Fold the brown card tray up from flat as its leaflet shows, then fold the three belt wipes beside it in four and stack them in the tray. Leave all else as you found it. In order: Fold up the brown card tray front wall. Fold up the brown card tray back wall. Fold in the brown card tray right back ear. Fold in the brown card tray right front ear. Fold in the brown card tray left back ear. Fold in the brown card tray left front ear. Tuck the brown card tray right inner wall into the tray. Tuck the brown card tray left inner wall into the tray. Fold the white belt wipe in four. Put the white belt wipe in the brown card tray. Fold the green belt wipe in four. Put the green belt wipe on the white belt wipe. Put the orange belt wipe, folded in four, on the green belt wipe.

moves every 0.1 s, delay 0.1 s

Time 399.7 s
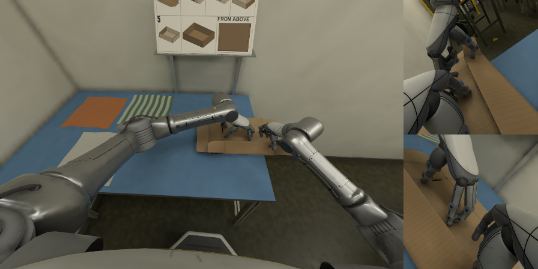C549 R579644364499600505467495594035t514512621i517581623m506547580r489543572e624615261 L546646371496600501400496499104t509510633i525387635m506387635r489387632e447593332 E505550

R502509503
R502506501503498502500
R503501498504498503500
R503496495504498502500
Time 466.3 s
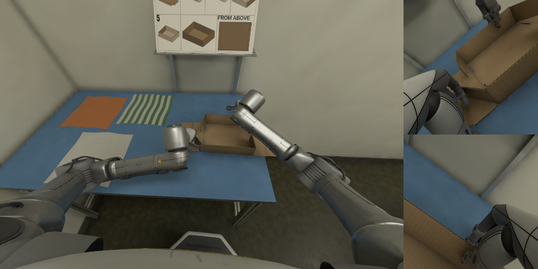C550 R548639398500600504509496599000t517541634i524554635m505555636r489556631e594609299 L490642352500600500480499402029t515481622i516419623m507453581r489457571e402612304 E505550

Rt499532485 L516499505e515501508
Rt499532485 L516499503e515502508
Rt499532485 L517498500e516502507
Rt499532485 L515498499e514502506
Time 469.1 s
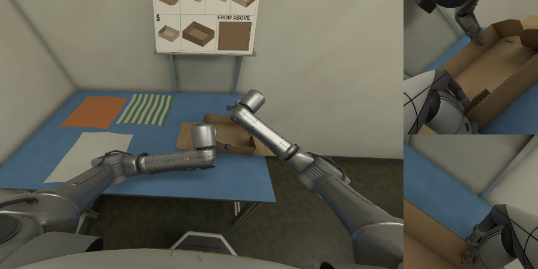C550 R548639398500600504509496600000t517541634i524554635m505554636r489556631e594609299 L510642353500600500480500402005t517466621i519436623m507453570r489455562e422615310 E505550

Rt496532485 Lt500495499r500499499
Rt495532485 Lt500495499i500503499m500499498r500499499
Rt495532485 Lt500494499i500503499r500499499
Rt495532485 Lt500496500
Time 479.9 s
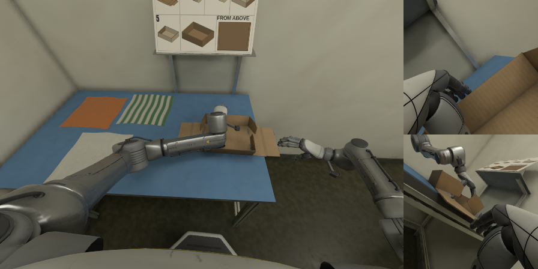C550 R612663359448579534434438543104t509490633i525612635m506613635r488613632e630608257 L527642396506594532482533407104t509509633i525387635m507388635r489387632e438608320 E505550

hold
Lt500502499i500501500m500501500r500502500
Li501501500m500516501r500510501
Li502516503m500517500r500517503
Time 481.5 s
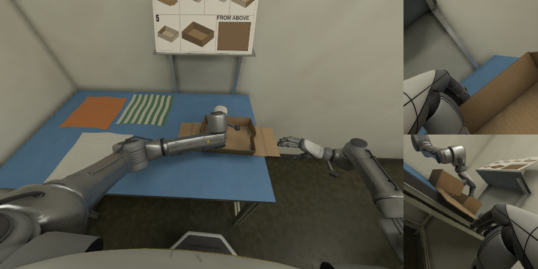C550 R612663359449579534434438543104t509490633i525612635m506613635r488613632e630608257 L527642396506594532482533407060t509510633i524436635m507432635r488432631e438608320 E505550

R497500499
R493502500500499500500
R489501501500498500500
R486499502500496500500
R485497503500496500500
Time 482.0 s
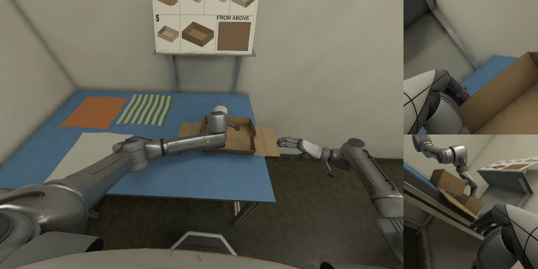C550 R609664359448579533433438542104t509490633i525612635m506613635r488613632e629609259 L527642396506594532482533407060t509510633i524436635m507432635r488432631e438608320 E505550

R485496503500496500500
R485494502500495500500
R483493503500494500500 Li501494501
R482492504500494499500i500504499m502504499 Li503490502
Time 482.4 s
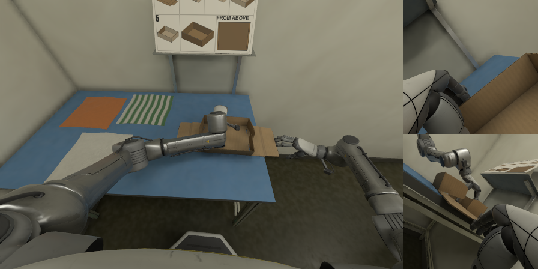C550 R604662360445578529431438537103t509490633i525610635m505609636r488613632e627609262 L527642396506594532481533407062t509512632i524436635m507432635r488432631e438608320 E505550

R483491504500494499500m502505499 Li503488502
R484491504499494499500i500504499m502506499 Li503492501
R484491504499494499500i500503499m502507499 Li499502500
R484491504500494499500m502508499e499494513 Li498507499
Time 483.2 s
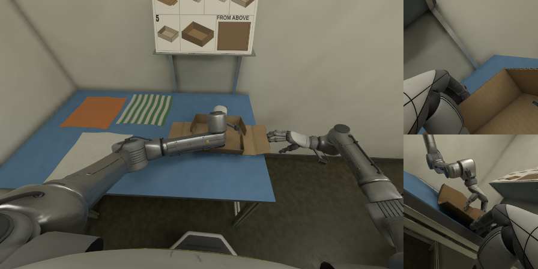C550 R593655363441578521426438526104t509490633i525613635m507612635r488613632e626606269 L527642396506595532481533407065t508513632i525432636m507432636r489433632e438608320 E505550

R484491504499493499500i500499500 Li499505498
R484492504499493498500 Li499502499
R483493504500493498500m500502500 Li500499500
R484493504500494498500
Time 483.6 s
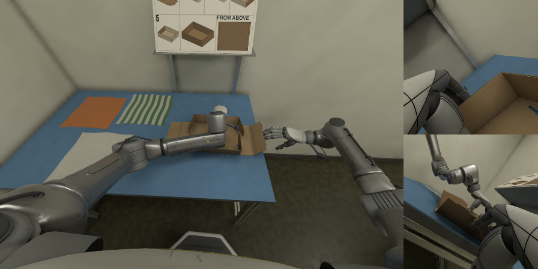C550 R588651365439578515424437519104t509490633i525612635m508618634r488613632e624605275 L527642396506595532481533407064t508513632i524435634m507432636r489433631e438608320 E505550

R484494503499494498500m499498500 Li501497501
R484495503499494498500m499497500 Li502496502
R485494504500495499500 Li502495502
R488495502500496499500m500499500
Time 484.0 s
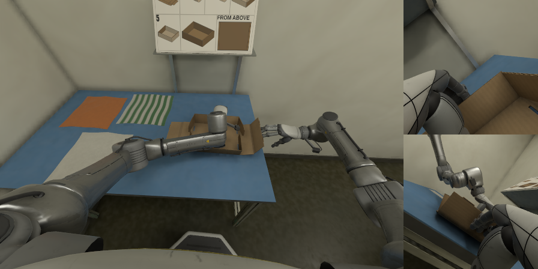C550 R582648366439579510422438512104t509490633i525612635m507614635r488613632e622604279 L527642396506595532481533407066t508513632i526430636m507432636r489433631e438608320 E505550

R491497501500497499500 Li500501499
R494498501 Li498503498
Li497505498
R498500499i500501500 Li497506498
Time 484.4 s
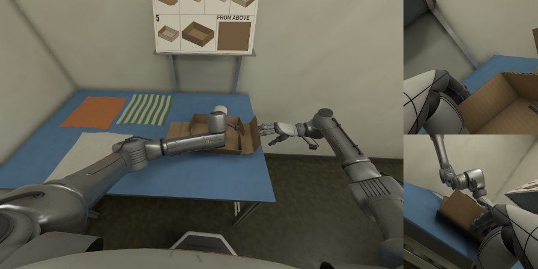C550 R579647367439579508422438510104t509490633i525611635m507613635r488613632e621603281 L527642396506595532481533407066t508513632i525430635m507432636r489433631e438608320 E505550

Rm499501500 Li498507498
Li500506499
Ri500502499 Li502504500
Li503501501
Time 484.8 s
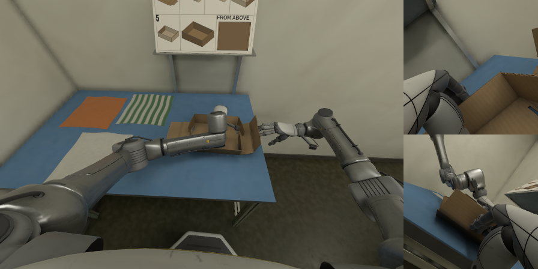C550 R579647367439579508422438510104t509490633i525611635m507613635r488613632e621603281 L527642396506594532481533407064t508513632i523435635m507432636r489433631e438608320 E505550

Li504498501
R501501500i501502499 Li503496501
R505503501500501500500
R510504503500502500500i501500500 Li496499499
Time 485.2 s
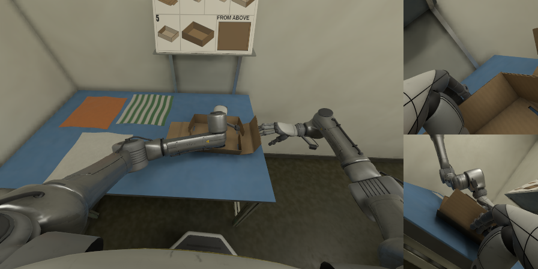C550 R580648367439579508422438510104t509490633i525613634m506612635r488613632e621603282 L527642396506594532482533407065t508513632i528431636m507432636r489433631e438608320 E505550

R514505504500502499500i500499501
R515506504500502499500 Li496502498
R515507504500502499500 Li497502499
R513509505500502499500m500502500 Li499503500
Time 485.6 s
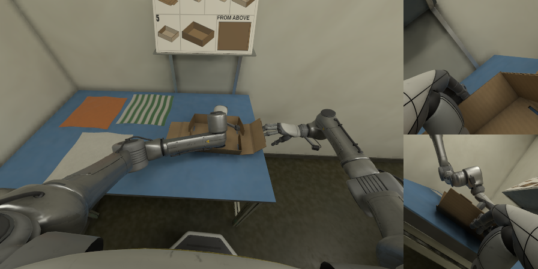C550 R586651369439579509422438512104t509490633i525613635m506612635r488613632e619602285 L527642396506595532481533407065t508513632i523432635m507432636r489433631e438608320 E505550

R511511505500502500500 Li501503501
R510512505500502500500 Li503503501
R510511505500502499500m500499500 Li504502501
R507509504500502499500 Li504500500
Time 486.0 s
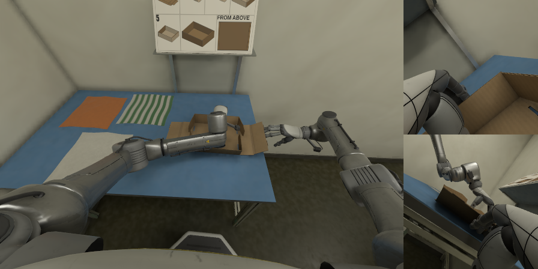C550 R592656372439578511423438514104t509490633i525612635m506614635r488613632e615599292 L527642396506594532482533407064t508513632i525433636m507432636r489433631e438608319 E505550

R504506502 Li503499499
R501503501 Li501495500
Li496499500
R499498498
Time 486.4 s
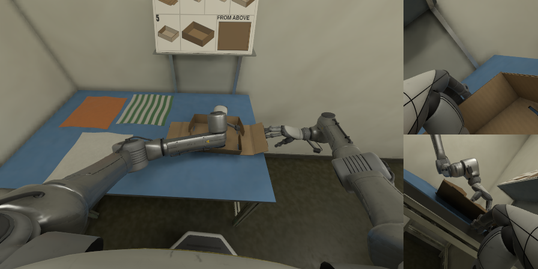C550 R594659373439578512423438515104t509490633i525612635m506613635r488613632e611596298 L527642396506595532482533407066t508513632i528430636m507432636r489433631e438608319 E505550

Li497502499
Li499503499
Li500503499
Li501503499
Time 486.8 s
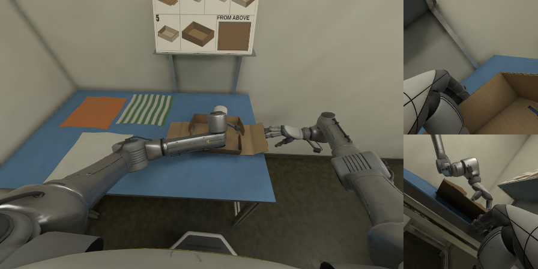C550 R594659373439579512423438515104t509490633i525612635m506613635r488613632e612596297 L527642396506595532481533407065t508513632i524432635m507432636r489433631e438608319 E505550

R498498498
R497498497 Li502502500
hold
hold
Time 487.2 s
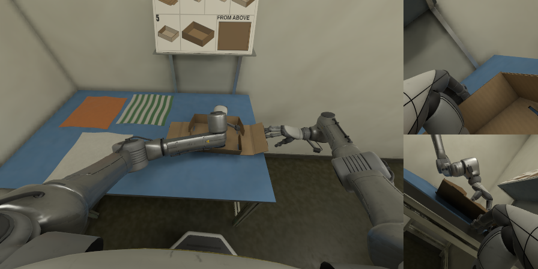C550 R593659373439579512423438515104t509490633i525612635m506613635r488613632e613597296 L527642396506595532482533407064t508513632i526433635m507432636r489433631e438608319 E505550

hold
hold
L499500501t501490502i498500500m500491500r499490500
L499496503t502487502
L495493506499499500500t502485502i499500500
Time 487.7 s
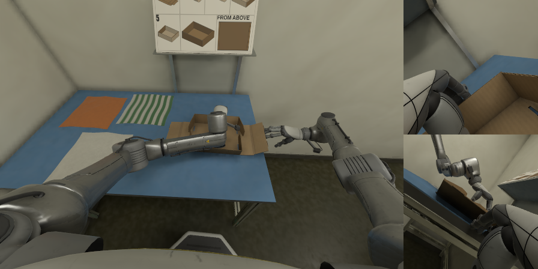C550 R593659373439579512423438515104t509490633i525612635m506613635r488613632e613597296 L527642396506594532482533407062t509508633i525433635m507427636r489427631e438607320 E505550

L491491506495499500500t502488501
R498497497 L486492505492498501500t502489500
L483495504490497502500t502489500
L482497504488497502500t502489500e496486510
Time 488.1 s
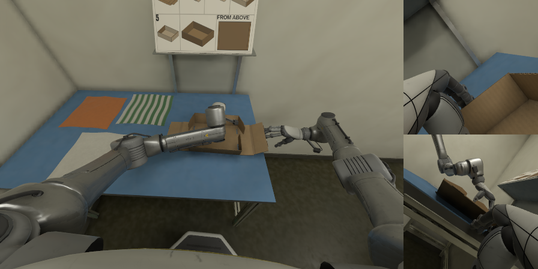C550 R593659373439579512423438515104t509490633i525612635m506613635r488613632e613597295 L523640398504597524484524404047t512491634i525433635m507423636r488423631e437604322 E505550

L482498504488498501500t502489500
L482496505488498501500
L482497504488497502500t501493500
L482497504488497502500t501495500i500490500
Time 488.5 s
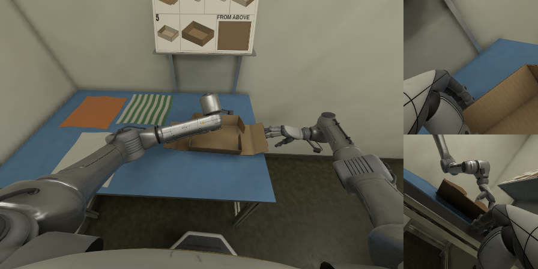C550 R593659373439579512423438515104t509490633i525612635m506613635r488613632e613597295 L515639400502600506487506401035t514480634i525433635m507423636r488423631e435599325 E505550

L483498504489498502500
L486498503491498501500
L491498501494498501500i500498500
L495498500497499501500
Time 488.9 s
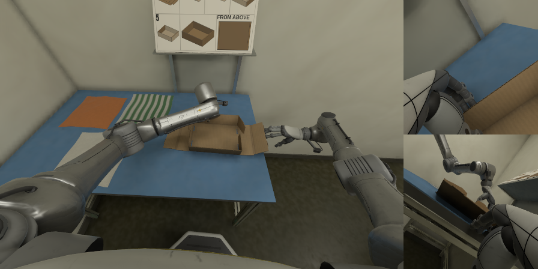C550 R593659373439579512423438515104t509490633i525612635m506613635r488613632e613597295 L509639401500600491490491401036t514475634i525423635m507423636r488423631e435595328 E505550

hold
hold
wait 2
L498499499
L497499499
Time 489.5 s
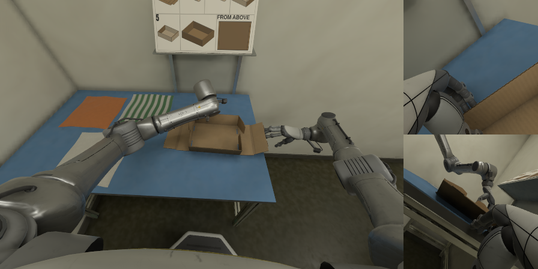C550 R593659372439579512423438515104t509490633i525612635m506613635r488613632e613597295 L509639401499599489491489401036t514475634i525423635m507423636r488423631e435595328 E505550

hold
hold
hold
L499499501499500500500t501496500i500503500m500504500r500503500
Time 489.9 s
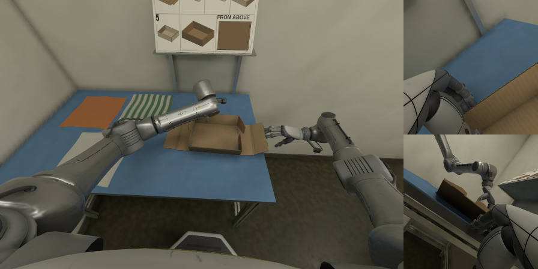C550 R593659373439579512423438515104t509490633i525612635m506613635r488613632e613597295 L508639401499599490491489401036t514475634i525423635m507423636r488423631e435595328 E505550

L499500502497500500500t501495500i500505500m500506500r500504500
L500500502496500500500i500505500m500506500r500504500
L500500501497500500500t501496500i500505500m500506500r500504500
Lt501496500i500505500m500506500r500504500
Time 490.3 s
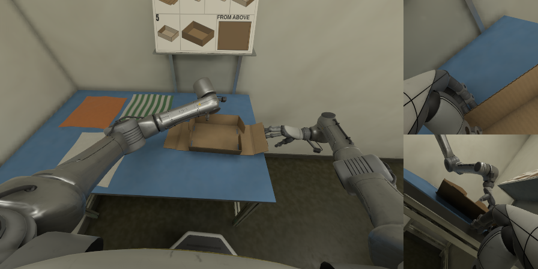C550 R593659372439579512423438515104t509490633i525612635m506613635r488613632e613597295 L508639402499599485491485402024t515470634i525429635m507430636r488428631e437593329 E505550

Li500505500m500506500r500504500
L498498499500500500500t501497500i500505500m500506500r500504500
Lt501496500i500505500m500506499r500504500
Li500505500m500506499r500504500
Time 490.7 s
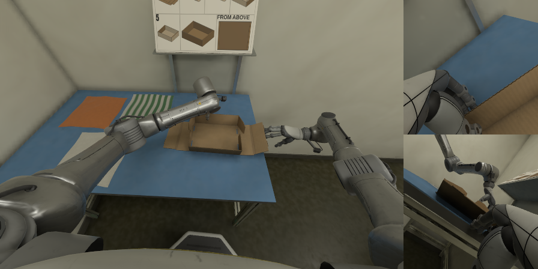C550 R593659372439579512423438515104t509490633i525612635m506613635r488613632e613597295 L508639402498599484491484402013t516466634i525436636m507438636r488433631e437593329 E505550

Lt501496500i500505500m500505500r500504500
Lt501496500i500506500m500505500r500504500
Lt501496500i500506500r500504500
Lt501496501i500505500m500500499r500505500
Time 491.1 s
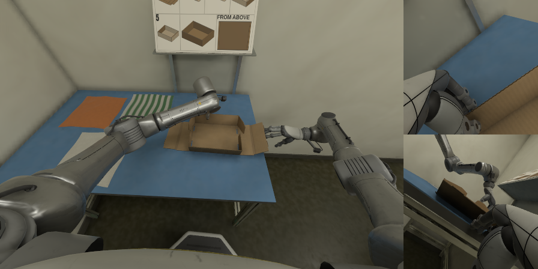C550 R593659372439579512423438515104t509490633i525612635m506613635r488613632e613597295 L508639402498599484491484402002t517461634i525442636m507444636r488438631e437593329 E505550

Lt499500500i500502500m500501500r500505500
Lt501487495i498508496m499505498r500507500
Lt503473487i496515492m499510495r500507500
Lt505463480i495520489m499512493
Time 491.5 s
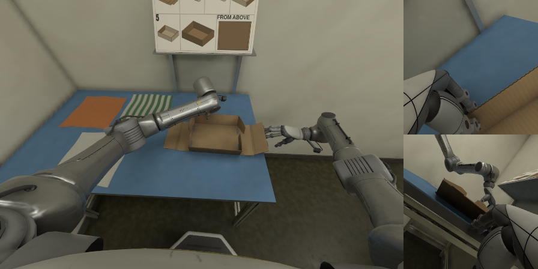C550 R593659372439579512423438515104t509490633i525612635m506613635r488613632e613597295 L508639402498599484491484402000t517459634i524445635m506445635r488444632e437593329 E505550

Lt504465481m499511494r501507497
Lt504466482r501509496
L499499498502500500500t504466482
L499499497504500499500t504466482r500507496
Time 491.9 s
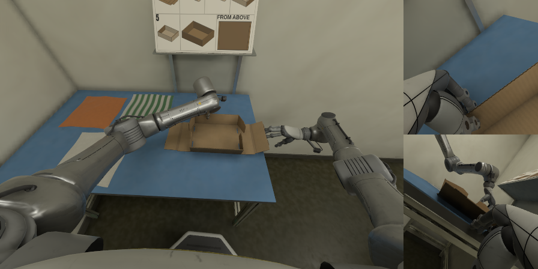C550 R593659372439579512423438515104t509490633i525612635m506613635r488613632e613597295 L508639402498599486491485402000t517458633i525445635m504446635r489446632e436593329 E505550

L499499495507500499500t504466482r500507497
L498499494508500499500t504466482
L498500494509499499500t503466482r501506497
L499501494509499499500t503466482r501507497
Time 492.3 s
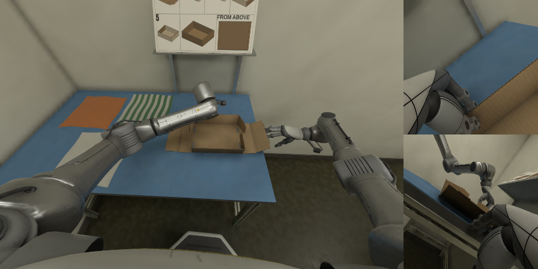C550 R593659372439579512423438515104t509490633i525612635m506613635r488613632e613597295 L508639401500600497491497400000t517458633i525445635m504446635r488446632e432597326 E505550

L499502494509500500500t503466482e493507494
L499503494509500500500t503466482
L499504494507500499500t503466482r500507496
L499504495504500499500t503466482r500508496
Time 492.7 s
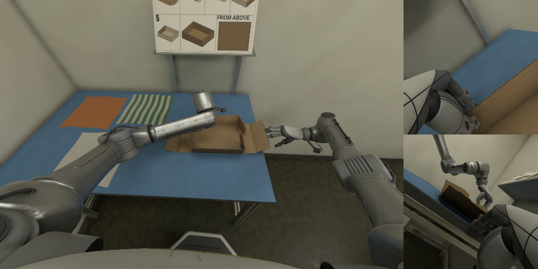C550 R593659373439579512423438515104t509490633i525612635m506613635r488613632e613597296 L508639400501600510491510401000t517458633i525445635m504446635r489446632e429601324 E505550

Lt503466483
Lt502466483r500507497
L499504499500500500500t502466483
Lt502466483
Lt502466483r501507496
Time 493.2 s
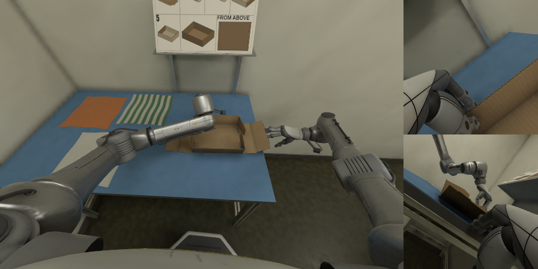C550 R593659373439579512423438515104t509490633i525612635m506613635r488613632e613597296 L508639399501599512490512401000t517458633i525445635m504446634r488446632e428601323 E505550

Lt502466483
R497495499500502500500 Lt502466483
R495492499500503500500 Lt502466483
R494490498500504500500e514507479 Lt501466483
R493488498500506500500 Lt501466483
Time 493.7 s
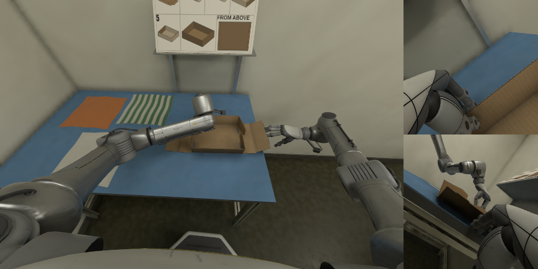C550 R592656373440579514423439518104t509490633i525612635m506613635r488613632e617600289 L508639399501599512490512401000t517458633i525445635m504446634r489446631e428601323 E505550

R491487498500505500500 Lt501466483
R491487500501504501500 Lt501466483
R491488501501503502500 Lt501466483
R491489501 Lt501466483
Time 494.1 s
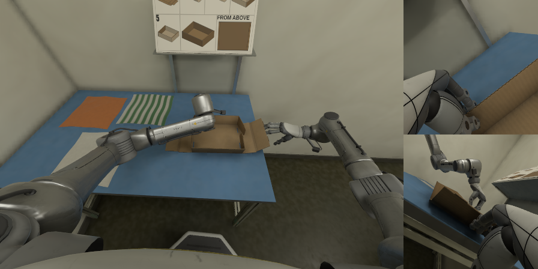C550 R589652373441579518425438523104t509490633i525612635m506612636r488613632e622603281 L508639399501599512490512401000t517458633i525445635m504446634r489446631e428601323 E505550

R493490501500502501500 Lt501466483
R495493500 Lt501466483
R497496500 Lt501466483
R498497500m501501499 Lt500467483
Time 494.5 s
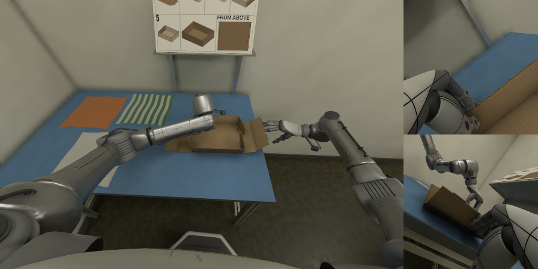C550 R587649374440578519426438524104t509490633i525612635m506612636r488613632e623603280 L508639400501599512490512401000t517458633i525445635m504446634r489446631e428601323 E505550

Rm501502499 Lt500467483
Lt500467483
Lt500467483
R499499499501500500500m500502500 Lt500467483
R498498500501500501500t501505500i500497500m500496500r500497500 Lt500467483
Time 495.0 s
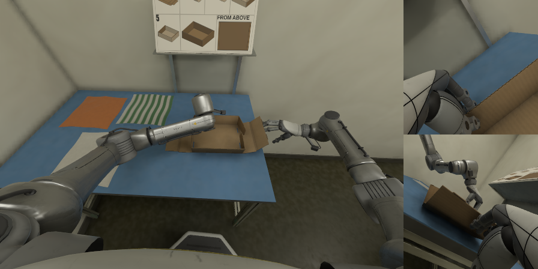C550 R587649374440578519426437524104t509490633i525612635m507612635r488613632e623603279 L508639399501599512490512401000t517458633i525445635m504446634r489446631e428601323 E505550

R495495501501500502500t501508500i500493500m500492500r500493500 Lt500467483r500508496
R492493501501499502500t502510500i500491500m500490500r500491500 Lt500467483
R491493501501499503500t502510500i500491500m500490500r500490500 Lt499467483i495519491
R491493502501499503500t502510500i500491500m500490500r500490500 Lt499467483
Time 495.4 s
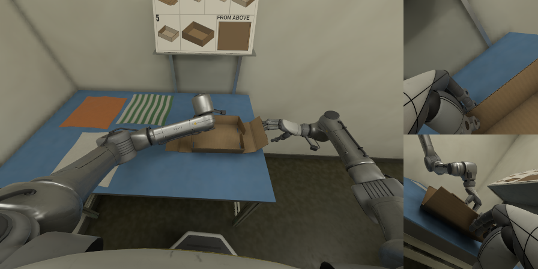C550 R585647375438576520428435523086t510500633i525603635m507602635r488605632e622604280 L508639399501599512490512401000t517458633i525445635m504446634r489446631e428601323 E505550

R491493502501499502500t502511500i500490500m500490500r500489500 Lt499467483
R491493502501500502500t501506500i500489500m500490500r500489500 Lt499467483i494519490
R491493502501500503500t501505500i500494500m500495500r500495500 Lt499467483
R491493502501499503500t501505500i500495500m500497500r500496500 Lt499467483
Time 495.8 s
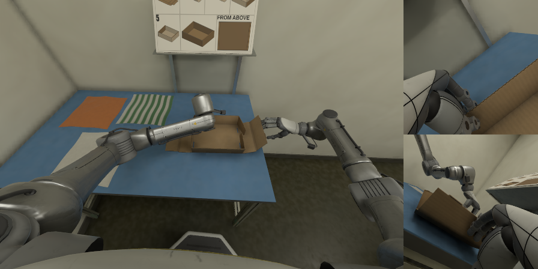C550 R581644376435573520430432522061t512511633i525590635m507588635r489591632e621604281 L508639400501599512490512401000t517458633i526445635m504446634r489446631e428601323 E505550

R490492503501498503500r500497500 Lt499467483
R490493502501498503500t501513500i499493500m500497500 Lt499467483
R490493502501498503500t501521497i499488499m500495499 Lt499467483
R490493502501498503500t500498500i500501500m500503500 Lt498467483
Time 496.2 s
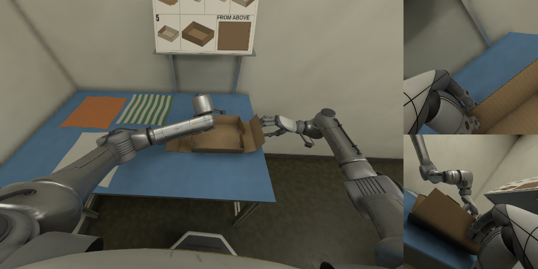C550 R578641377431569520433428519045t514521634i525584635m507582635r489587632e618605283 L508639400501599512490512401000t517458633i526445635m504446634r489446631e428601323 E505550

R490493502501498504500t498490501m500507501 Lt498467483i494520490
R490493502501498504500m499510502 Lt498467484
R490492502501498503500i500502500m499507501 Lt498467484r500508495
R490493502500498503500 Lt498467484
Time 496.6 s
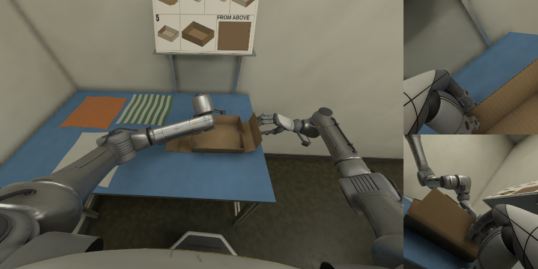C550 R574639378426565519437424516053t513516634i525585635m506587636r489587632e616605286 L508639399501599512490512401000t517458633i525445635m504446634r488446631e428601323 E505550

R490493502500499503500i500502500m500503500 Lt498467484
R490493502501499503500 Lt498467484r501507496
R488494502501498503500m501500500e493496510 L499504498t498467484
R487495502500497502500i500503501 Lt497467484
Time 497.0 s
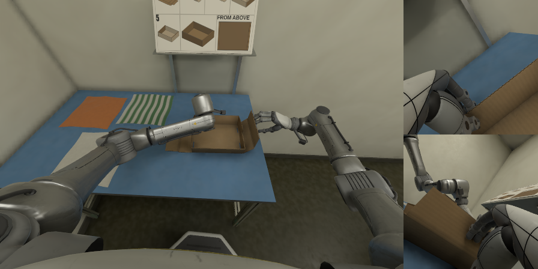C550 R570636379423561518440421513055t513515634i525584635m506590636r489587632e614605288 L508639399501599512490512401000t517458633i525445635m504446634r488446631e428601323 E505550

R488496501500498502500i500504501m500497500 Lt497467484
R488496501501498502500 Lt497467484
R488496501501498502500 Lt497467484
R488496502500498502500 Lt497467484m501511495
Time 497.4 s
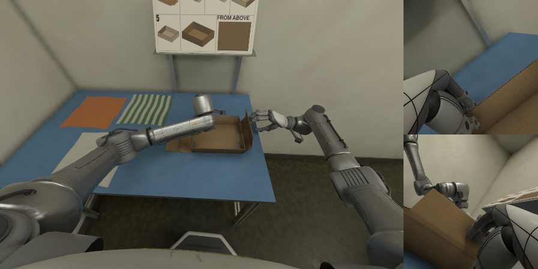C550 R565634380420558515443419511055t513515634i525586636m506587636r489587632e611605291 L508639399501599512490512401000t517458633i525445635m504446634r488446631e428602323 E505550

R489497501500498502500 Lt497467484
R491498500500498502500i500503500 Lt496467484
Lt496467483
Lt496467483
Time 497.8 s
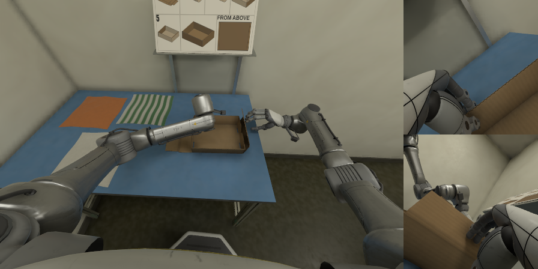C550 R561634380418555513445417509055t513515634i525587636m506587636r489587632e608605293 L508639399502599512490512401000t517458633i525445635m504446635r488446631e428602323 E505550

Ri501502499 Lt496467483
Ri501501499 Lt496467484m501511494
R497498500500500499500 Lt496467484
R495498500500499498500 Lt495467484
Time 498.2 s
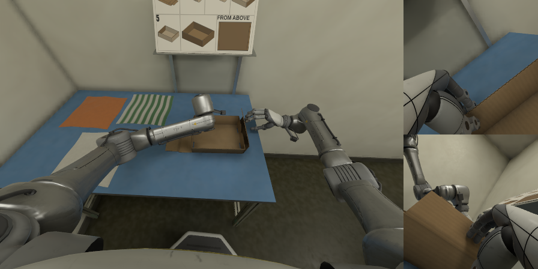C550 R561634381418556513445417509055t513515634i525587635m506587636r489587632e609605293 L508639399502599512490512401000t517458633i525445635m503446635r488446631e428602323 E505550

R492497500500499498500 Lt495467484m503513493
R489497500500498497500i500500501 Lt495467483m503513492
R488497500500498497500 Lt495467483
R487497500500498497500 Lt495467483
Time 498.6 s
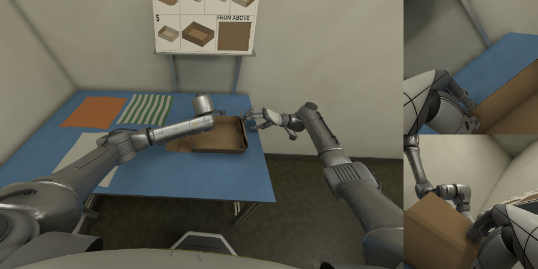C550 R558633381419558510442419508055t513515634i525587635m506587636r489587632e608604294 L508639399502599512490512401000t517458633i525445635m503446635r488446631e428602323 E505550

R487497500500498496500 Lt495467484m502511494
R488497500500498494500 Lt495467484
R488497500499498492500i499501500 Lt495467484m500508496
R488498500499498490500 Lt495467483i496519490m498502499
